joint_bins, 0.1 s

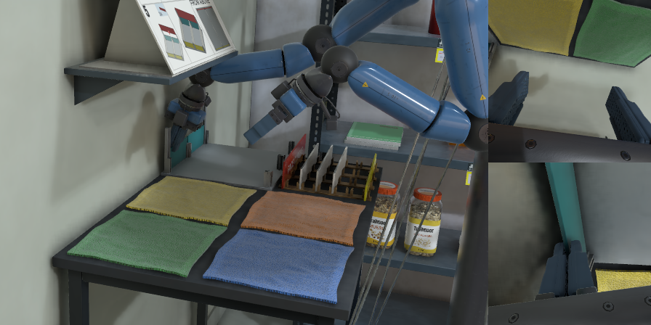R joints -15 43 36 -6 -60 -73, 716 -64 893, 34 -1 -94, -94 0 -34, 7. L joints 12 -27 144 9 -72 -11, 402 250 1048, 71 0 -70, 1 100 1, 94. Torso joints 772. Base. Camera 83 1574 1395, 24 -92 -30, -96 -27 6

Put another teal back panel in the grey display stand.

128 126 133 128 125 128 45 128 128 128 128 128 128 255 128 128 128 128
